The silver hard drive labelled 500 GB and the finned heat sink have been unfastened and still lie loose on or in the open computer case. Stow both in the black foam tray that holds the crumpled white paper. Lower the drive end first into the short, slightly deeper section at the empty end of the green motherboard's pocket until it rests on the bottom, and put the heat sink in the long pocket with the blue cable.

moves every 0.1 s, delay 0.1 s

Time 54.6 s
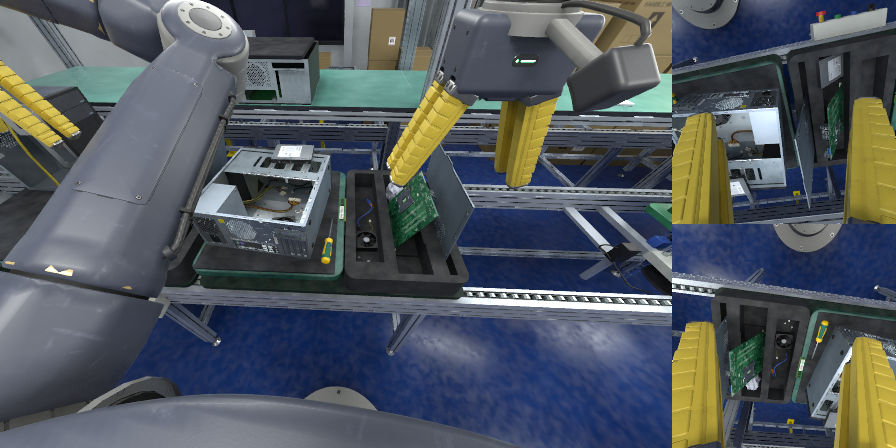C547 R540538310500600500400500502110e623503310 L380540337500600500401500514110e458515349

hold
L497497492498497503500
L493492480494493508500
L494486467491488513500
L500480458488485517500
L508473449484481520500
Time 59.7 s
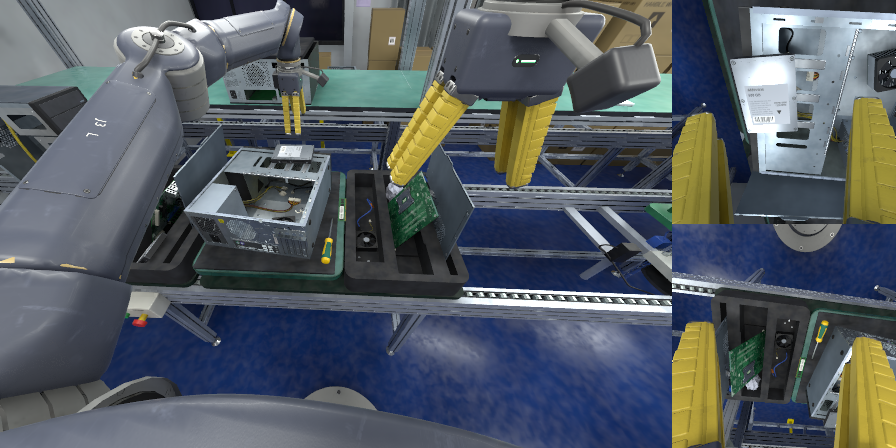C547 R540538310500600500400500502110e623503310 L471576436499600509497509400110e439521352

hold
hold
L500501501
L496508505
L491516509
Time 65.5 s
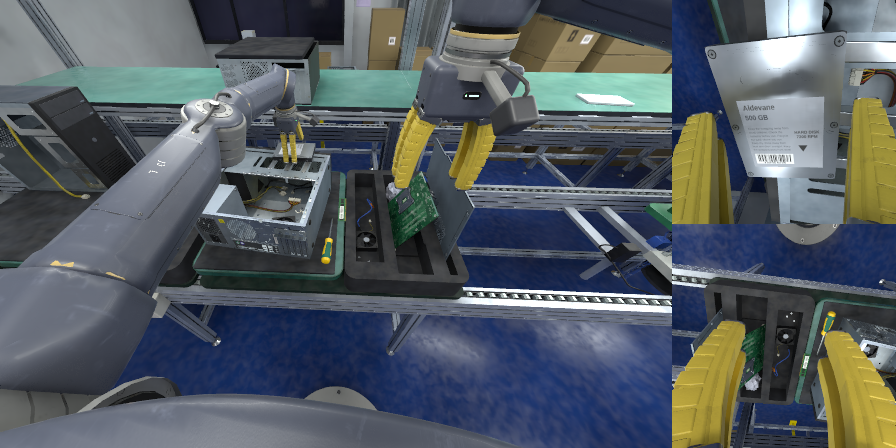C547 R540549324500600500400500503071e624510313 L464607449502599516492516402110e446546355

L499503489495500501500
L499502488494500501500
L499502487494500500500
L499503487494500500500
hold
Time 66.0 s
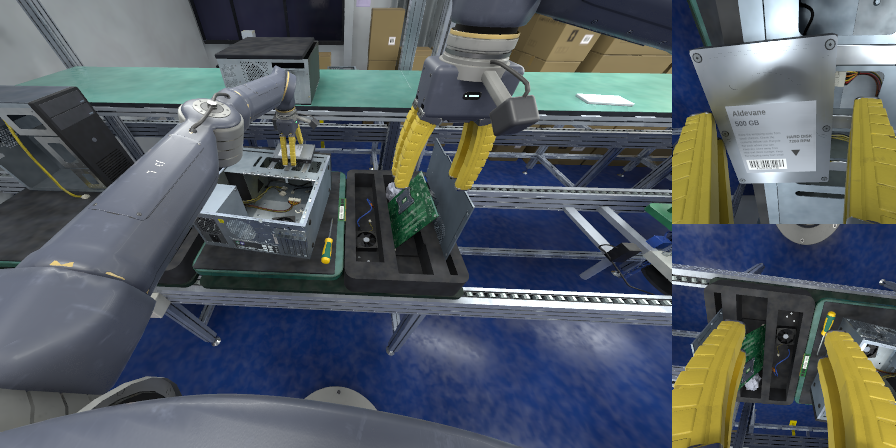C547 R540549324499600500400500503071e623510313 L463609444501600508492508401110e445545355

L500502496
L501501499499500500500
L500500499
R500500500
L499500500500500500470
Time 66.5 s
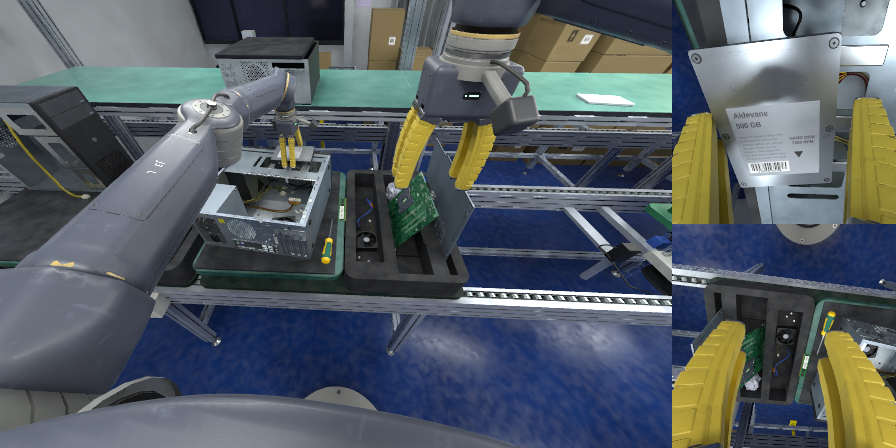C547 R540549324500600500400500503071e623510313 L463609442501600505491505400110e445546355

hold
L500500500
hold
hold
hold
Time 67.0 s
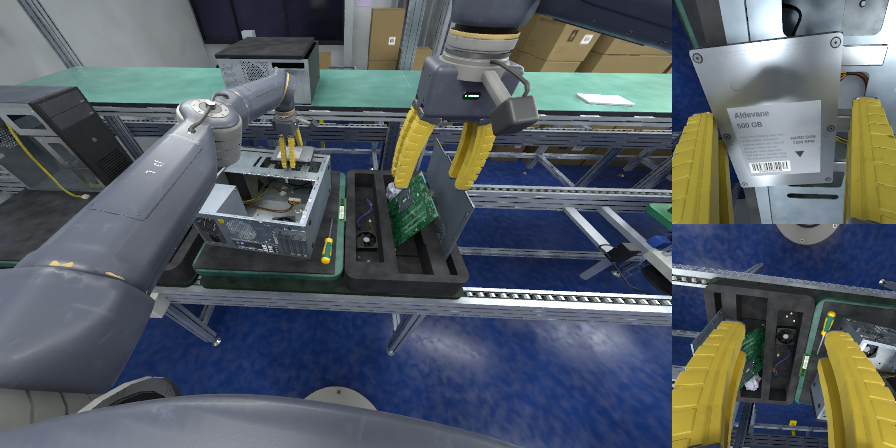C547 R540549324500600500400500503071e623510313 L463609442501600505491505400105e444546355

hold
hold
hold
hold
R500505507 L500491499
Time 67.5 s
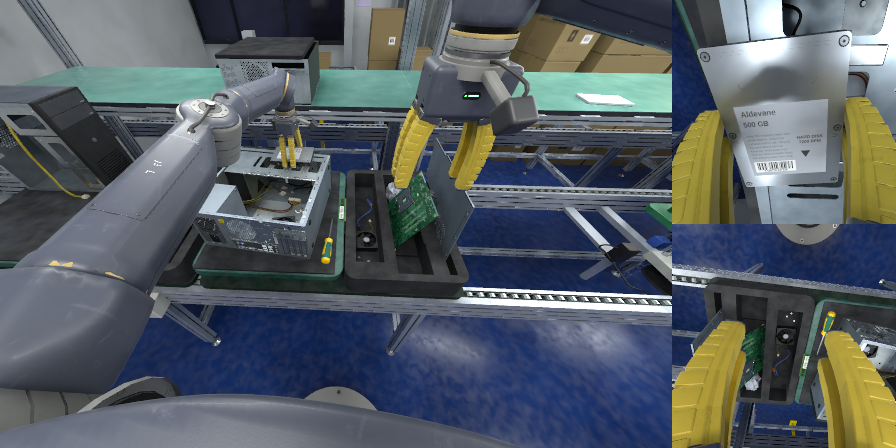C547 R540549324500600500400500503071e623510313 L463609442501600505492505400097e444546355

R500510514 L501481498
R500512515500501500500 L504472495500500498500
R500510512501501499500 L509470488499500495500
R500506507 L514472479499500490500
L520478470499500487500
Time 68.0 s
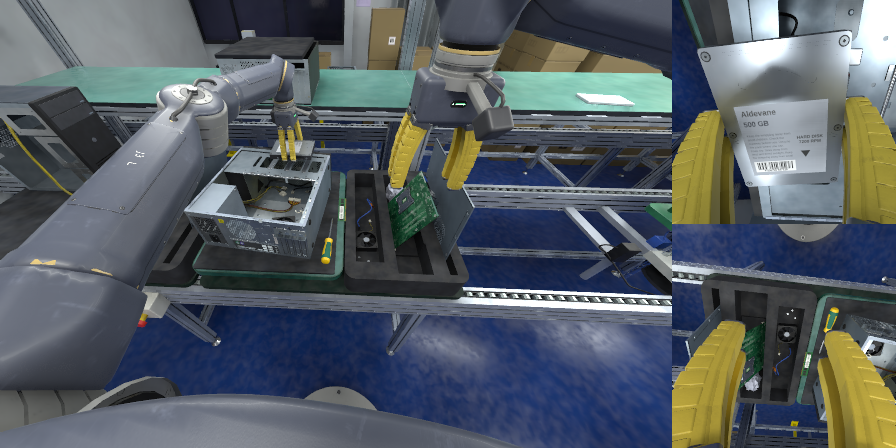C547 R540553329500600499400500504071e623512314 L465600440504600504492505400098e438538354

L525482463498500484500
L529483459498500482500
L530484457498500481500
L530484456497501481500
L530486455497501481500
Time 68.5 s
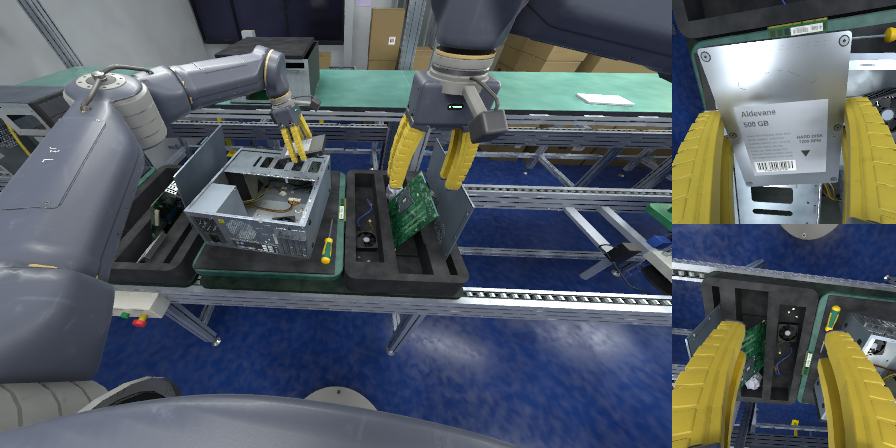C547 R540553330500600500400500504071e623512314 L478591421530595503493505400098e411534349

L531488456498500481500
L531490455498500481500
L531490455497501481500
L531491455497501481500
L530492456498500481500
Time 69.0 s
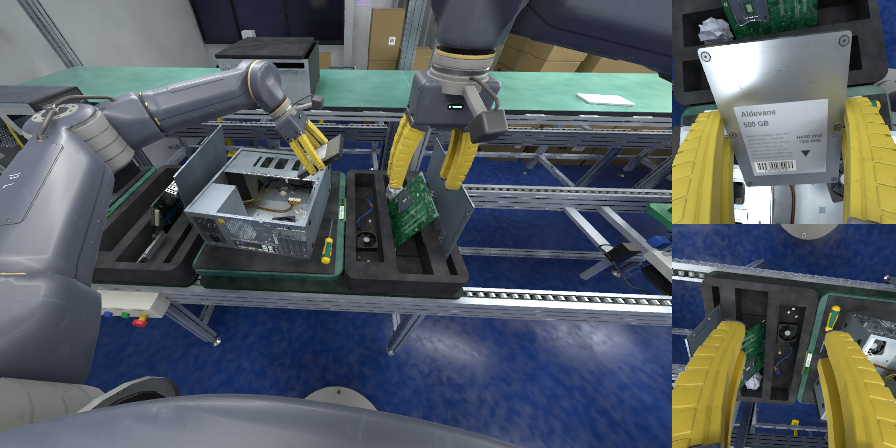C547 R540553330500600500400500504071e623512314 L494585398559581500494504400098e394545342

L531494456498500481500
L531495455498500481500
L531496455498500481500
L530496455498501482500
L531496455498501482500
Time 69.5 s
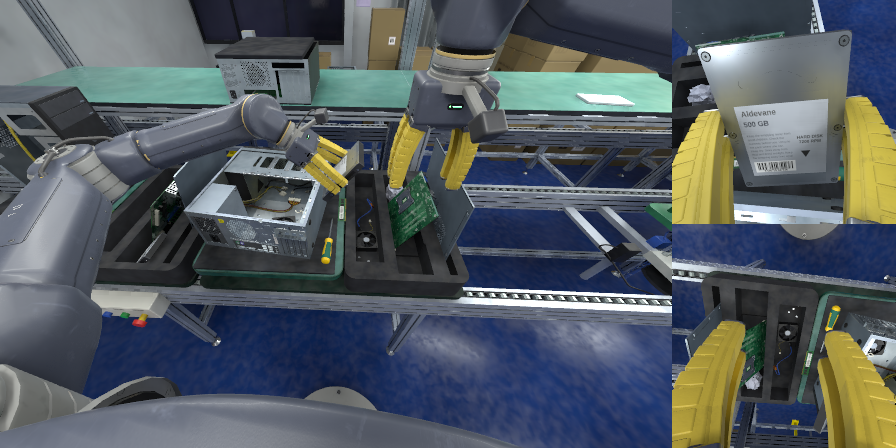C547 R540553330500600500400500504071e623512314 L510582375582558498496503400098e386560337

L531497455498500482500
L531498455498500481500
L530498455498500481500
L531498456498501482500
L530498456498501483500
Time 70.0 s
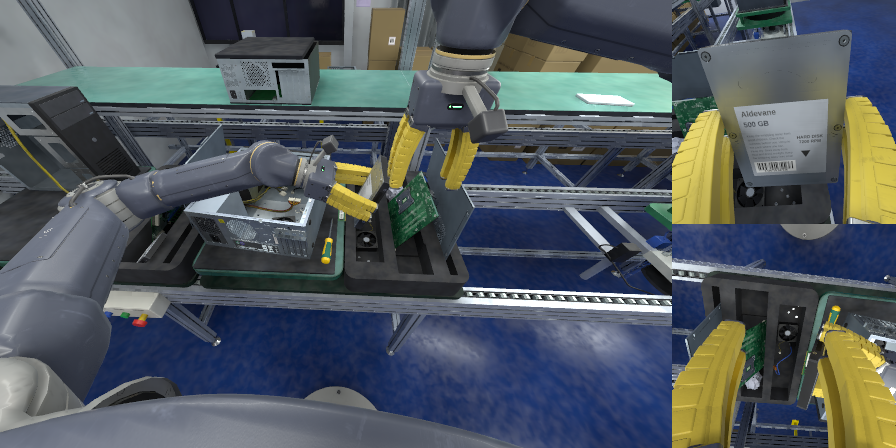C547 R540553330500600500400500504071e623512314 L526581352596529497496501400098e387577334

L527498460499500484500
L523498464499500486500
L517498473499501489500
L512499481499501493500
L506499490500500496500
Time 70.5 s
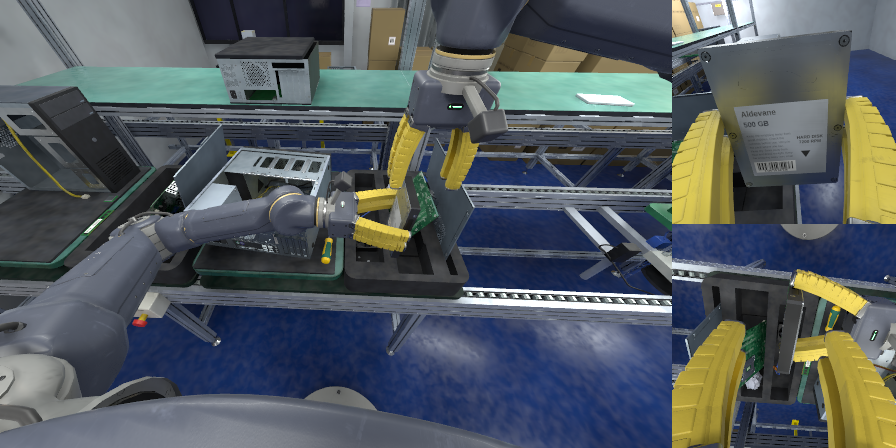C547 R540553330500600500400500504071e623512314 L539580332600504496496500400097e396599330

L503499496
hold
hold
R500509500500500501474
R500519500500501501500
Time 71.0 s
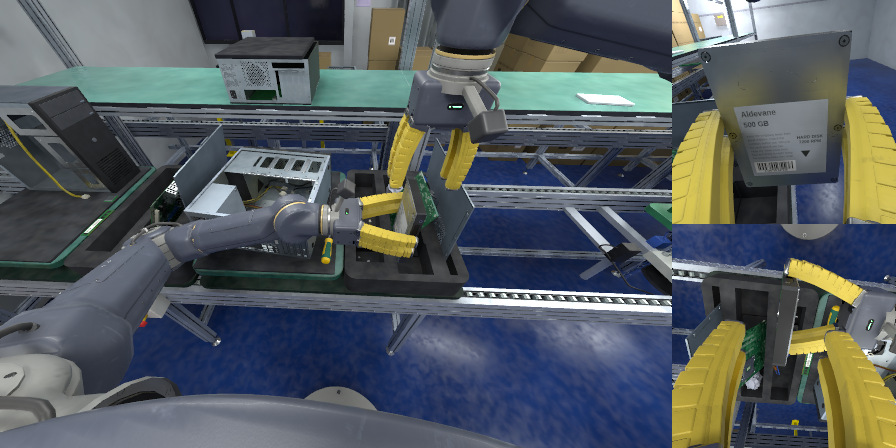C547 R540554330500600500400500504071e623513314 L541580330600500496496500400097e399604329

R500528500
R500530499500502500500
R500526499
R500519500500501501500
R500510500
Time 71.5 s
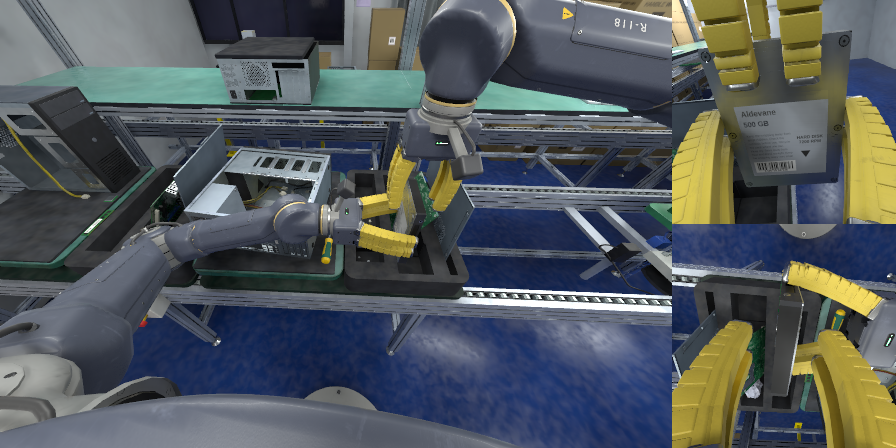C547 R540566330500600500400500507053e624521316 L541580330600500496496500400097e399604328

hold
hold
R499500500500500500460
R500500500500500500460
R500500500500500500460
hold
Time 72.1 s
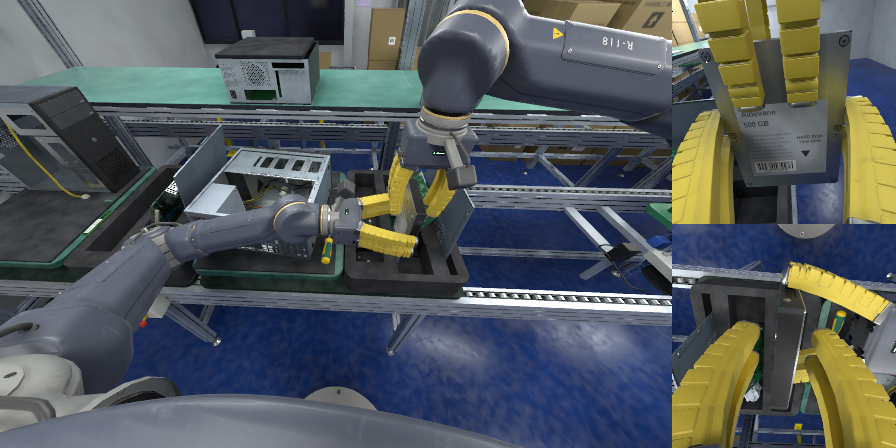C547 R540569330499600500400499507041e625523317 L541580330600500496496500400097e399604329

R500500500500500500460
hold
hold
hold
hold
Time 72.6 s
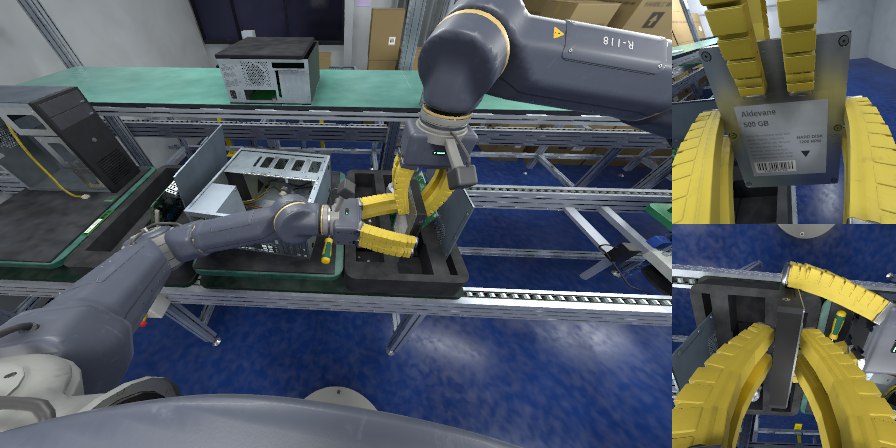C547 R540569330499600500400499507018e625523317 L541580330600500496496500400097e399604329

hold
L499499500500500500510
hold
hold
R500500499
L500501500
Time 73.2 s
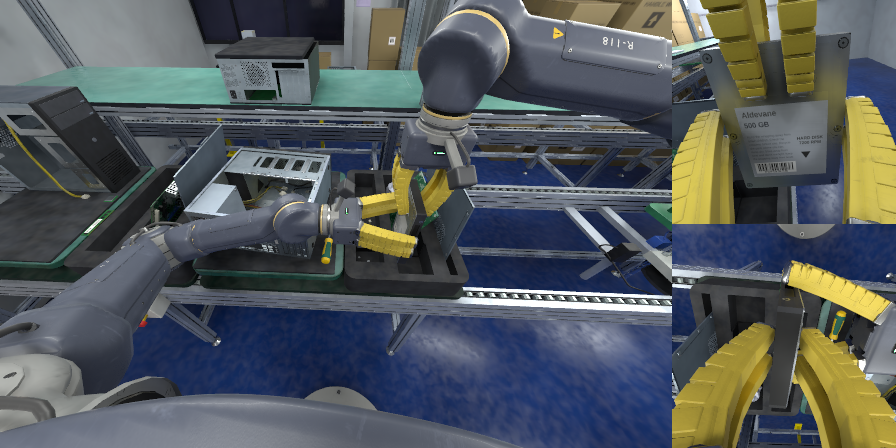C547 R540569330499600500400499507018e625523317 L541580330600500496496500400104e399603329

hold
L494501500
L483501501e479486497
L469500504498498501500e465478492
L458500509495496503500
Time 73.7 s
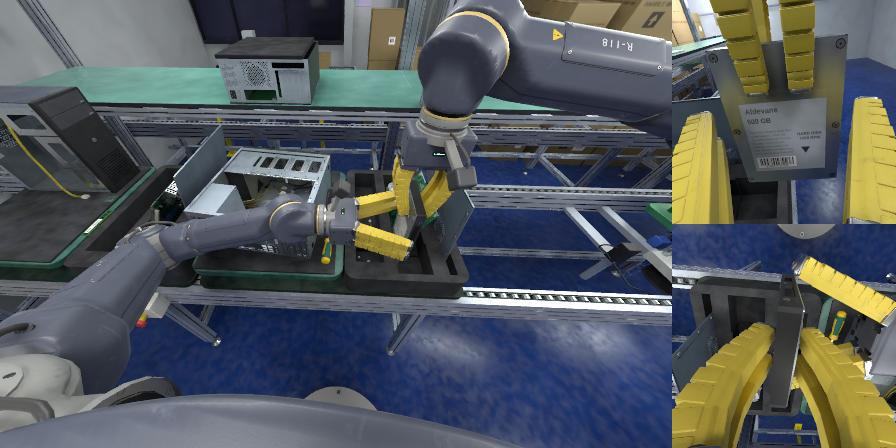C547 R540569329499600500400499507018e625523317 L538580330600500496496500400110e395601328

R504501505 L458501512492493506500
R511506513 L468501516490491508500
R520513522e513509493 L478502518488489510500
R528518530500499499500e517512490 L482502520487488510500
R532521535 L482501519487488510500
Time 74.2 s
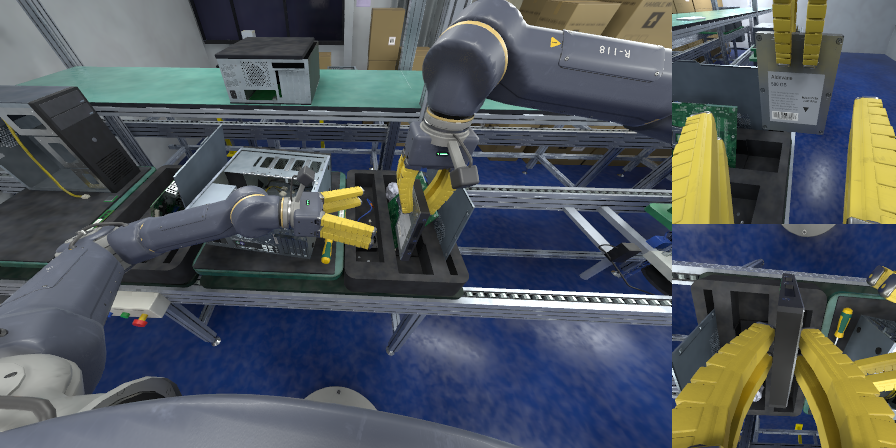C547 R544572335499600500400499507018e628525315 L520581337599512508510486402110e378595320

R534523537 L482501519488489510500
R532528535501499500500 L481501519488489510500
R528535530 L481501518488488509500
R521543522500499499500 L481501518488488510500e494480505
R513549514 L481502519488488510500e495477507
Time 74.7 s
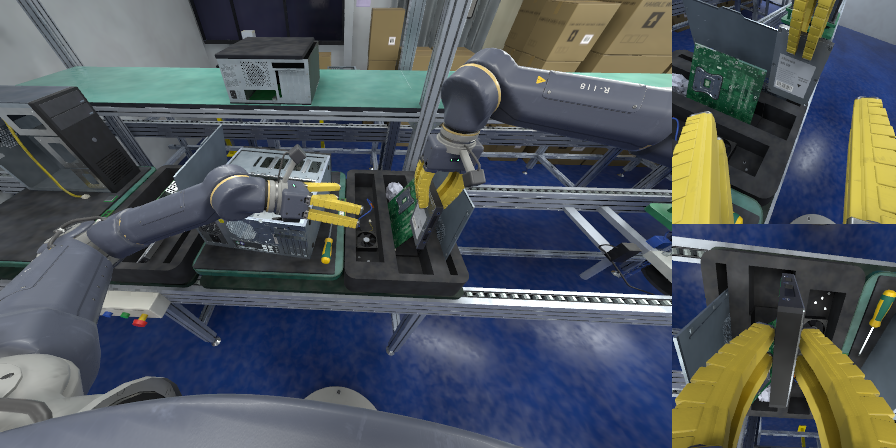C547 R561587352499600500400499505018e636533310 L510581347592532523534468412110e375590319

R505553507 L479502519488489510500
R501554502 L479503518487489510500
R500552500e501535500 L478503518487489510488
R500549499 L478503518488488510500
R499546499 L477503518488488510500
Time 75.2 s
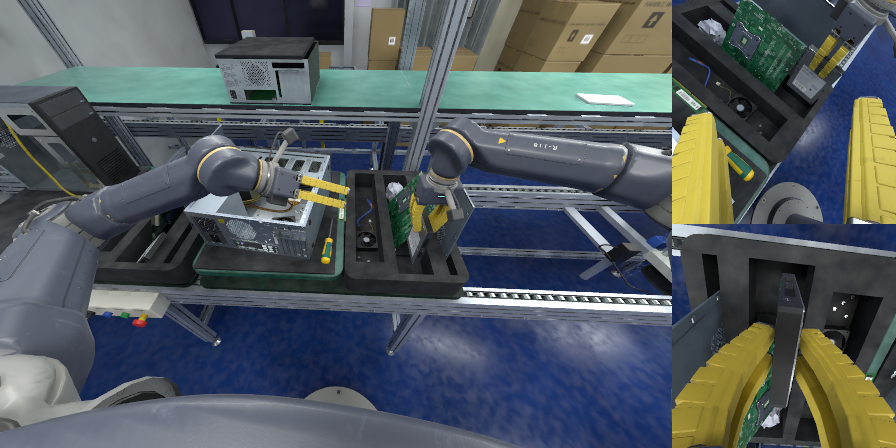C547 R564614356500600499400500504018e637549311 L499583356578554531557457430110e372579322

R499543499 L476503518488489510500
R499536499 L475503518487489510500
R500525499 L475503518487489511500
R500515500 L475503518488489511500
R500510500 L474504517488488510500
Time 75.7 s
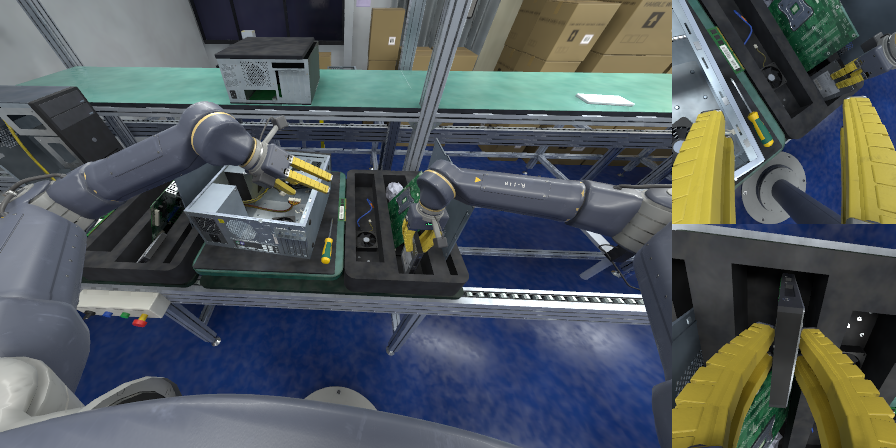C547 R564635356500600499400500504018e636562311 L486584366560574531577456454098e372568325

R500509500 L473504517488488510500
R500509500 L473504518488489510500
R500507500 L473504518488489510500
L472505518488488511500
L472505518488488511500
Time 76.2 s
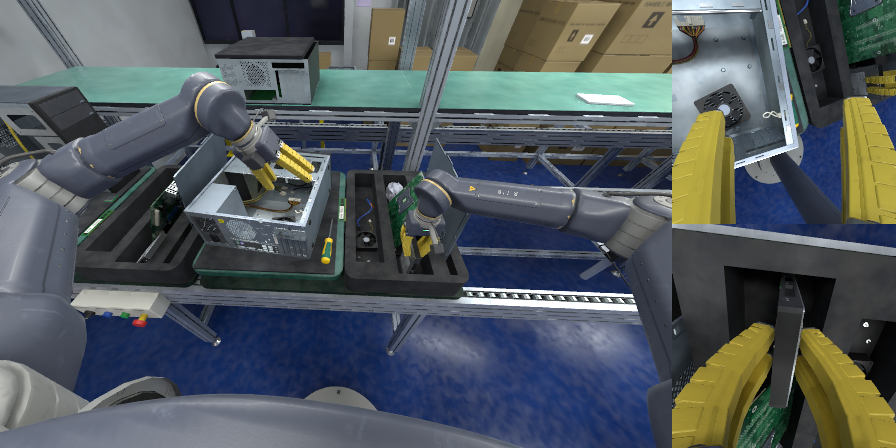C547 R564641356500600500400500505018e636565311 L471587376538590522592465484098e374558328

L472504518488489510500
L472504517488489510500
L473504516488489510500
L478503514490490509500
L483502511493493506500
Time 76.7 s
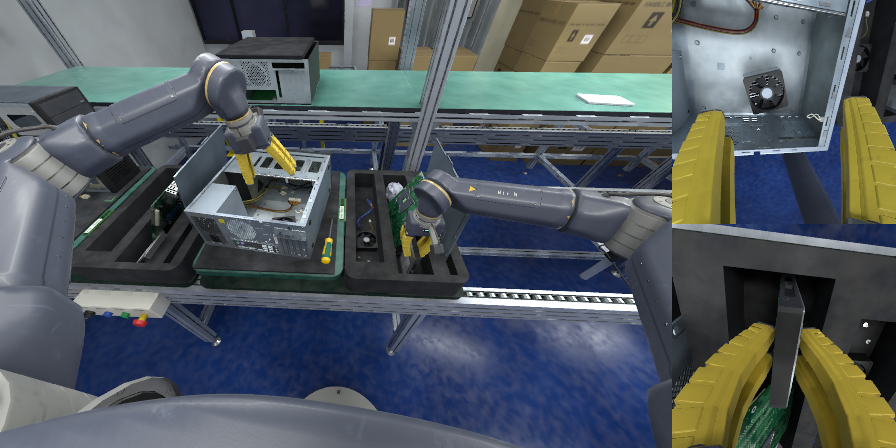C547 R564641356500600500400500504018e636565311 L457589384520598508598479507098e377551331

L490501506496496504500
hold
hold
L500500500
hold
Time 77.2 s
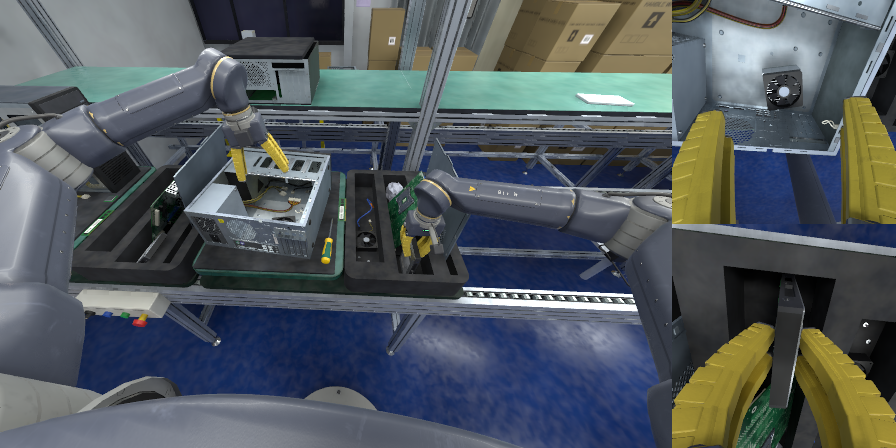C547 R564641356500600500400500504018e636565311 L453589387514599502598486515098e379548333

R500500500500500500535
hold
hold
hold
hold
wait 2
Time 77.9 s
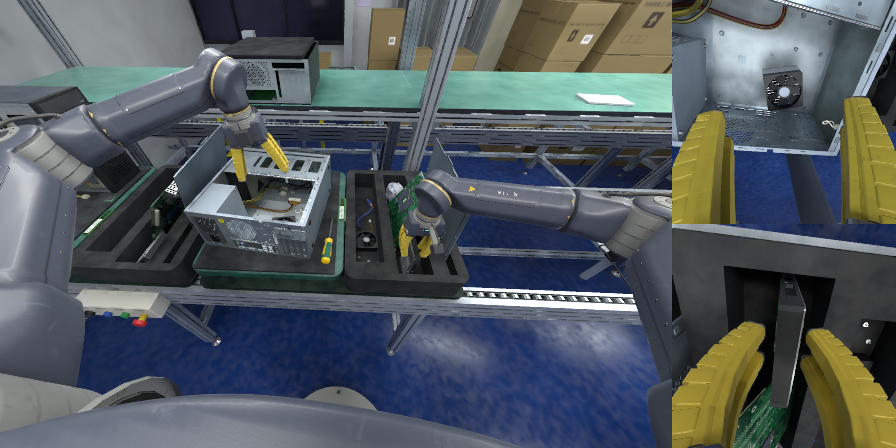C547 R564641356500600500400500504043e636565311 L453589387514599502598486515098e379548333

hold
hold
hold
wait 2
R500494500 L500507500
R500483500 L500517500500501500500
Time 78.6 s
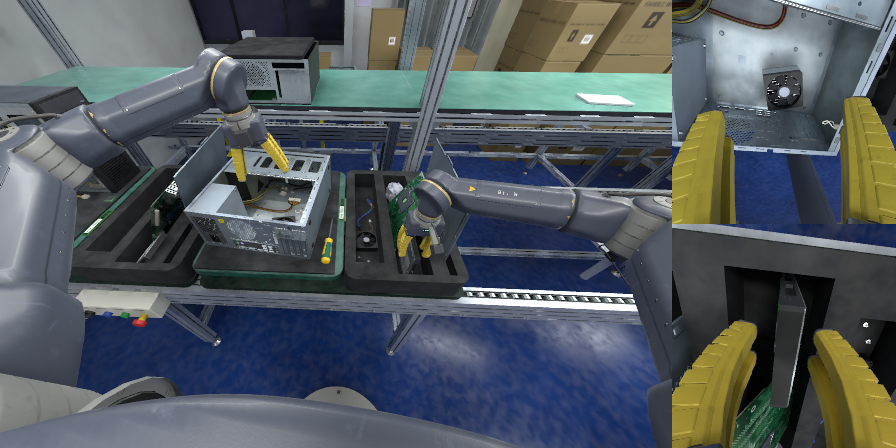C547 R564641356500600500400500504051e636565311 L453589387514599502598486515098e379548333

R500469500e504484500 L501531499
R500457499e504477500 L502543498500501500500
R500449496e505471499 L503548496500501500500
R499447491 L505546494
R499448488 L508541492
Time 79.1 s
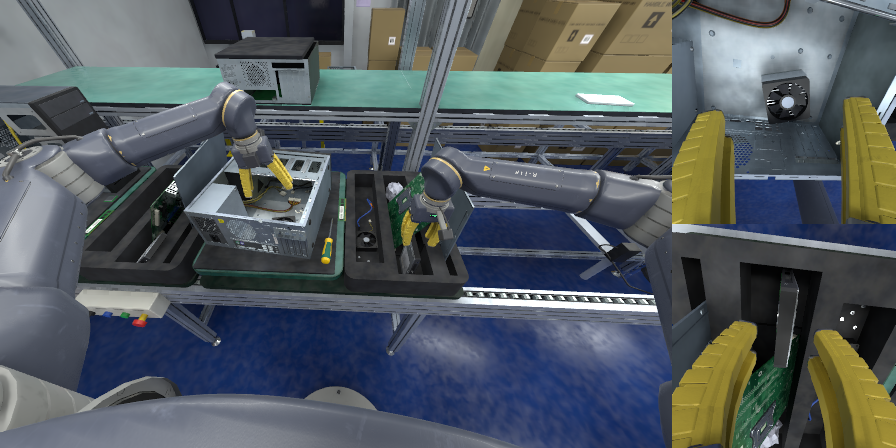C547 R564623355500600500400500504051e637556310 L453606386514599502598486513098e378558332

R500451487 L510537490
R500458488 L510532491
R499470491 L508525492
R500483495 L505516495
R500493498 L502507498
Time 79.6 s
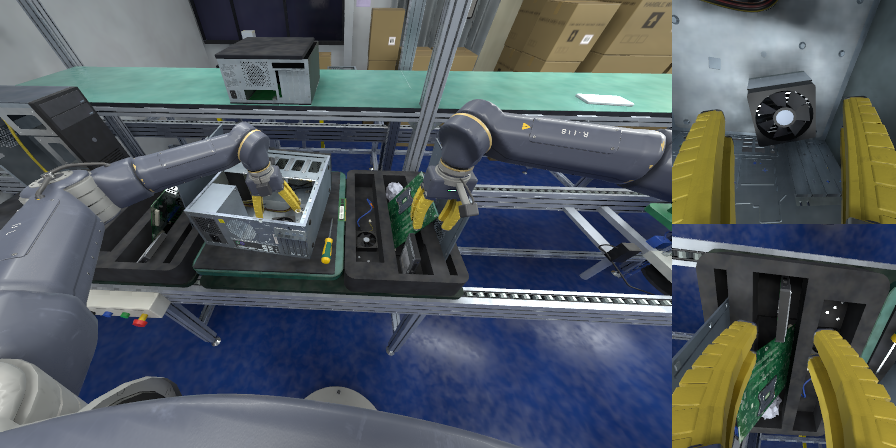C547 R564600349500600500400500504051e640541308 L458625382514599502598486513098e379568331

hold
hold
hold
L502506498
R500500500 L503512496500501500500
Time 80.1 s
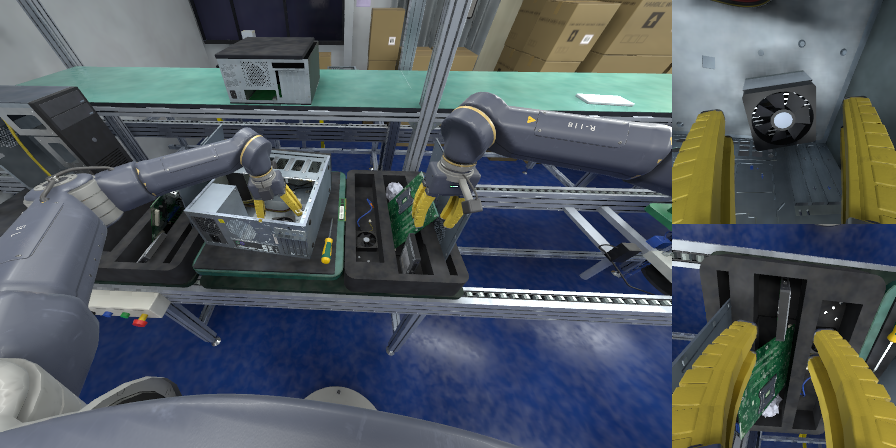C547 R564598349500600500400500504051e640540308 L459627381514599502598486513098e380570331

L503516494
L502515494
L501515494
L501515495
L500514495
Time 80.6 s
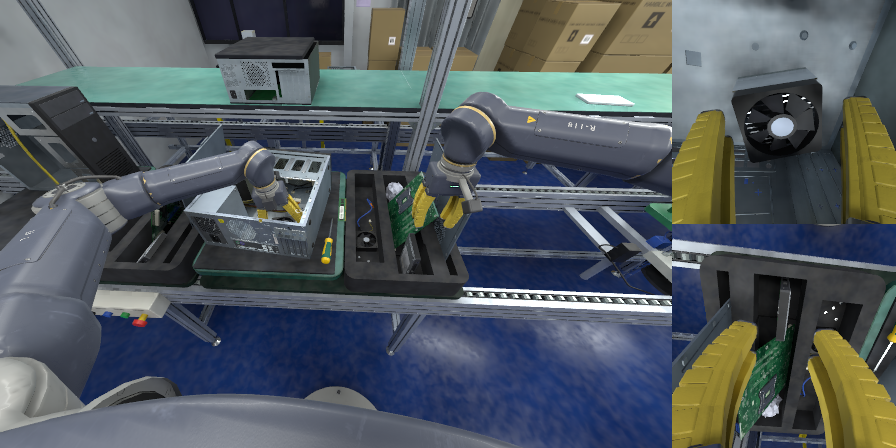C547 R564598349500600500400500504051e640540308 L460635378514599502598486512098e380574330

L500512495
L500507497
hold
hold
L500500500500500500462
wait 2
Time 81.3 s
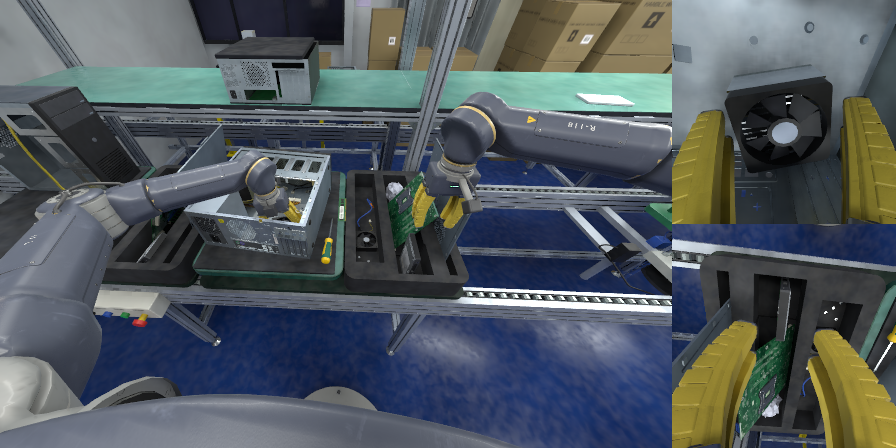C547 R564598349500600500400500504051e640540308 L460639377514599502598486512098e379576329

hold
hold
hold
hold
hold
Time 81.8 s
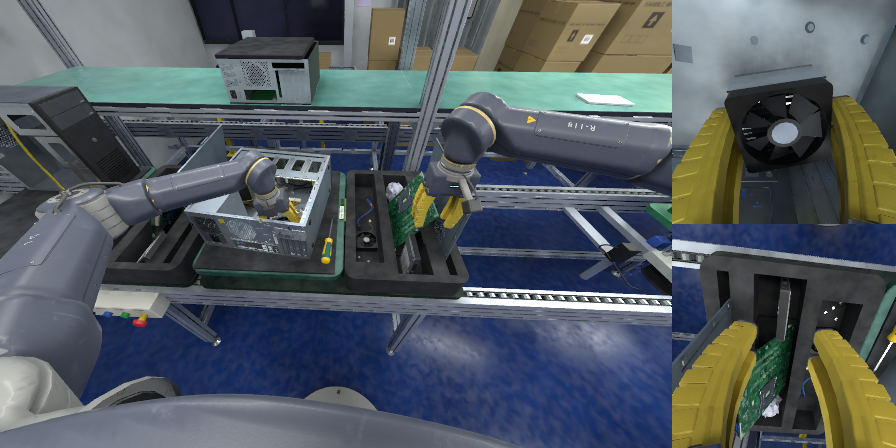C547 R564598349500600500400500504051e640540308 L460639377514599502598486512079e379576329

hold
hold
L500490504
L499480508
L497470511
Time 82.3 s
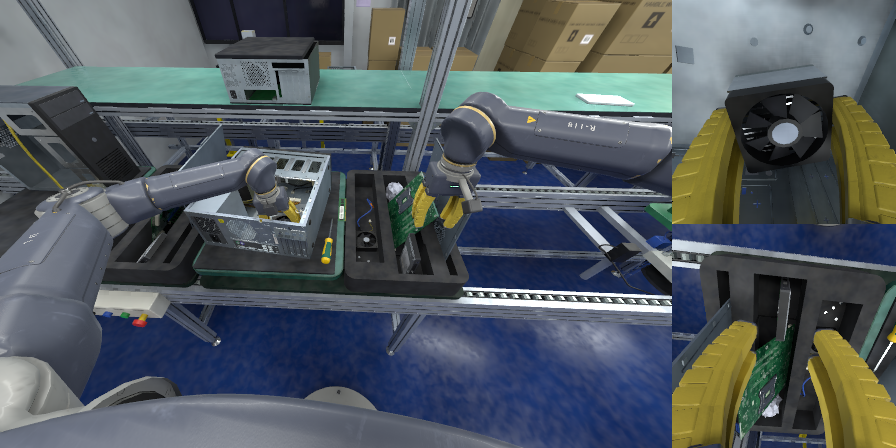C547 R564598349500600500400500504051e640540308 L460637378514599502598486512078e380576329

L495465511
L491459513
L487454513
L487450512500499500500
L491447509500498500500
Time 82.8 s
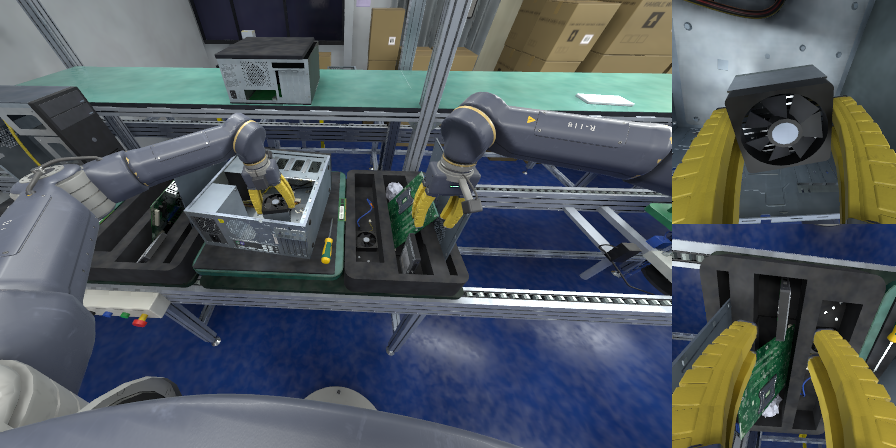C547 R564598349500600500400500504051e640540308 L455616384514599502598486512078e379565331

L496446507500497500500
L502448506500495500500
L515458508500490501500
L527471511500485501500
L536486513500482500500
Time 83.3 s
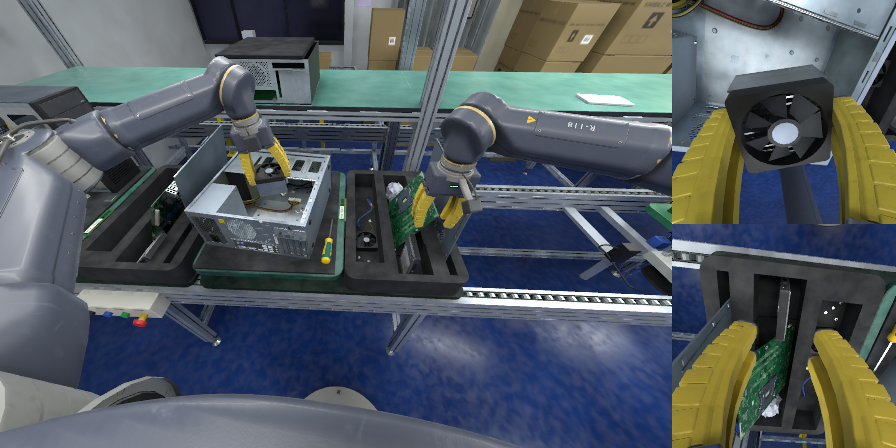C547 R564598349500600500400500504051e640540308 L458591388513599503596486524078e381550334

L539495513500481500500
L539500514500482500500
L539499514500482500500
L539499513501481500500
L539499513501481500500
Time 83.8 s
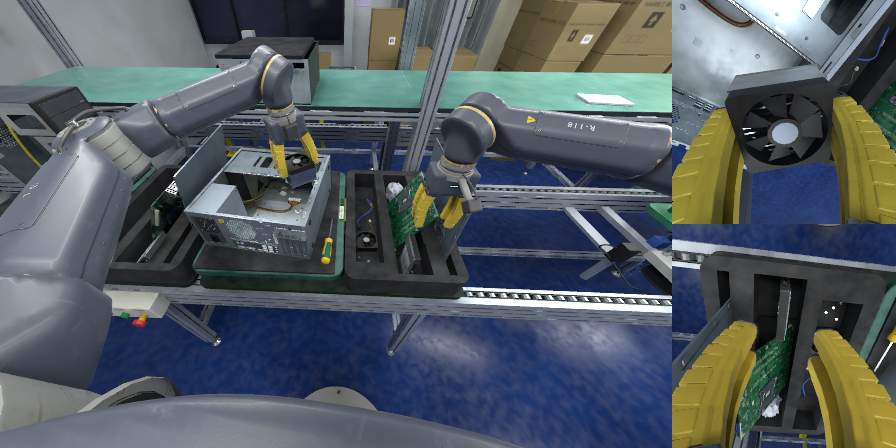C547 R564598349500600499400500504051e640540308 L478589396511599507583487555078e398549345

L539500513501482500500
L539499513500482499500
L539499513501481500500
L539499513501481500500
L539499513501482500500
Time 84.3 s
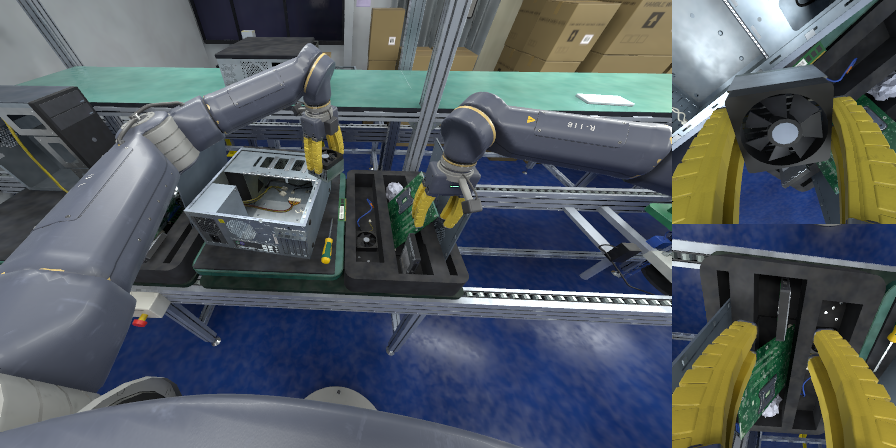C547 R564598349500600499400500504051e640540308 L500589403508599511556487582078e424550353

L539499514500482500500
L539499513500482500500
L539500513501481500500
L538501513501481500500e547494500
L538505513501482500500e548494498
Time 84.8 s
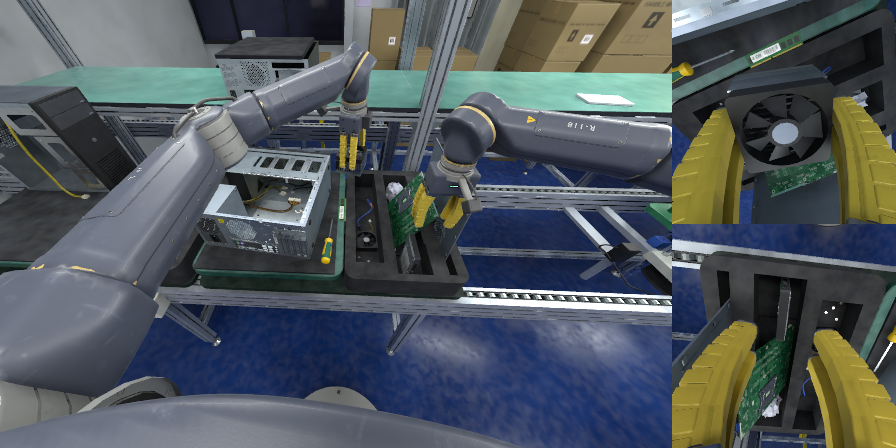C547 R564598349500600499400500504051e640540308 L519590410504599512529487595078e444549355

L536517512501484500500e545499496
L531531510501486500500e540511495
L519544507501490500500e525524496
L509551504
L502554502
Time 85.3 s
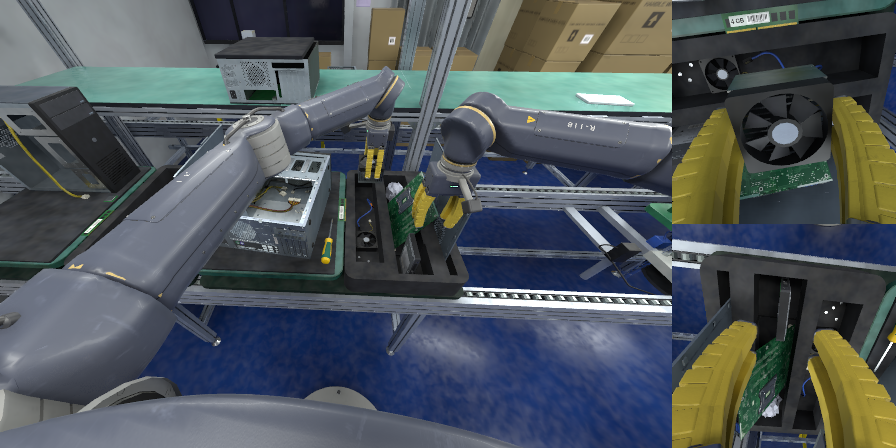C547 R564598349500600499400500504051e640540308 L534604415500599513505487599078e466552353

L500554500500500499500
L499550499e499525497
L499543500
L500532500
L500522499
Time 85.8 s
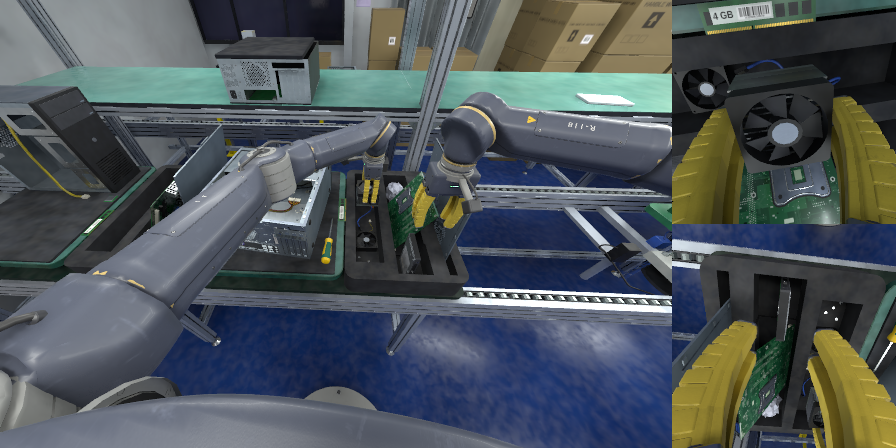C547 R564598349500600500400500504051e640540308 L534632415501599513504487599078e468569351

L500510499
L500502500
hold
L500499500
L500500500
L502507498499500500500
